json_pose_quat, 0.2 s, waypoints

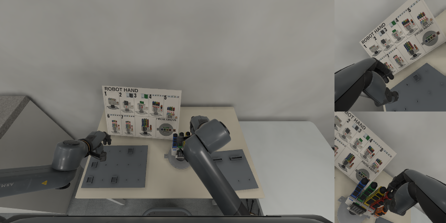R 422 -113 254, 1 -1 -100, 100 -4 1, 17, tips 17 31 123, 25 64 124, 6 64 124, -14 43 57. L 396 276 179, 0 0 -100, -100 1 0, 33, tips 17 -22 123, 26 -71 125, 6 -71 125, -13 -41 67. Base. Head 0 53. Camera 124 0 800, 61 0 -79, 0 -100 0
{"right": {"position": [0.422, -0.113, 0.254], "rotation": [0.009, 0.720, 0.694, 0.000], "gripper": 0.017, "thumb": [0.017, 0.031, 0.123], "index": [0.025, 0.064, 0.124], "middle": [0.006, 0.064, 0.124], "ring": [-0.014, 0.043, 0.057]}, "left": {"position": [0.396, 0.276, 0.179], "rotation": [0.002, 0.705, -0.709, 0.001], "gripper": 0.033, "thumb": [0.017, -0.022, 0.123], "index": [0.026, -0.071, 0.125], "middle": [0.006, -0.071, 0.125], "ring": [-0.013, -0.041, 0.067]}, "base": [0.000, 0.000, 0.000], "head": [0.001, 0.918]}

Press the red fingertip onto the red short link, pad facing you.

{"right": {"position": [0.422, -0.113, 0.249], "rotation": [0.009, 0.719, 0.695, -0.002], "gripper": 0.002, "thumb": [0.020, 0.056, 0.113], "index": [0.024, 0.052, 0.120], "middle": [0.006, 0.052, 0.119], "ring": [-0.013, 0.043, 0.057]}, "left": {"index": [0.025, -0.071, 0.125], "middle": [0.006, -0.072, 0.125], "ring": [-0.013, -0.041, 0.066]}}
